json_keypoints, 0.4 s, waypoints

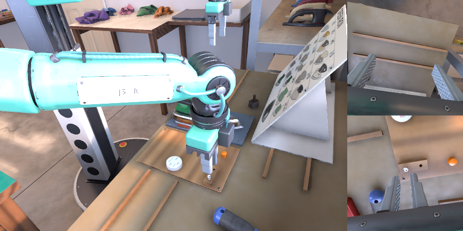R 507 -450 870, 0 0 -100, 34 94 0, 17. L 516 43 987, -1 0 -100, 33 94 0, 91. Base. Camera 528 -794 1254, -20 79 -58, 98 17 -11
{"right": {"points": [507.5, -449.6, 989.9, 500.7, -467.2, 870.0, 513.2, -432.6, 869.9]}, "left": {"points": [517.0, 42.8, 1106.5, 534.1, 95.7, 986.6, 497.6, -9.3, 986.5]}, "base": [0.0, 0.0, 0.000]}

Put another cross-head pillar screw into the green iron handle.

{"right": {"points": [506.7, -447.1, 951.2, 500.2, -465.0, 831.3, 512.8, -430.4, 831.1]}, "left": {"points": [516.7, 42.8, 1106.7, 533.8, 95.7, 986.7, 497.4, -9.3, 986.7]}}
